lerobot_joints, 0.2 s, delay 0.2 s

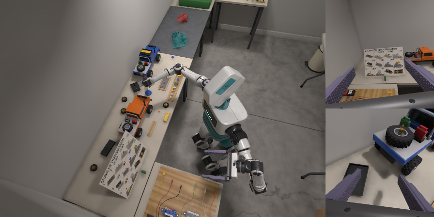R joints 81 67 -93 71 -140 80 97, 502 -714 906, 8 -75 -65, -99 -11 0, 94. L joints 14 75 59 117 -69 88 6, 364 366 1307, 82 -48 -30, -50 -86 1, 128. Torso joints 334. Base. Camera 634 659 2441, -12 -54 -84, -95 32 -7
{"right_j1.pos": 81.0, "right_j2.pos": 67.5, "right_j3.pos": -92.8, "right_j4.pos": 71.1, "right_j5.pos": -139.7, "right_j6.pos": 80.3, "right_j7.pos": 97.0, "right_grip.pos": 74, "left_j1.pos": 13.5, "left_j2.pos": 74.8, "left_j3.pos": 59.2, "left_j4.pos": 117.4, "left_j5.pos": -68.7, "left_j6.pos": 87.7, "left_j7.pos": 5.9, "left_grip.pos": 100, "t1.pos": 334.3, "forward.pos": 0.0, "left.pos": 0.0, "turn_left.pos": 0.0}

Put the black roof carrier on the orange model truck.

{"right_j1.pos": 80.9, "right_j2.pos": 67.4, "right_j3.pos": -92.8, "right_j4.pos": 71.2, "right_j5.pos": -139.7, "right_j6.pos": 80.3, "right_j7.pos": 97.0, "right_grip.pos": 74, "left_j1.pos": 13.5, "left_j2.pos": 74.9, "left_j3.pos": 59.2, "left_j4.pos": 117.4, "left_j5.pos": -68.7, "left_j6.pos": 87.7, "left_j7.pos": 5.9, "left_grip.pos": 100, "t1.pos": 334.3, "forward.pos": 46.8, "left.pos": 0.0, "turn_left.pos": -0.1}
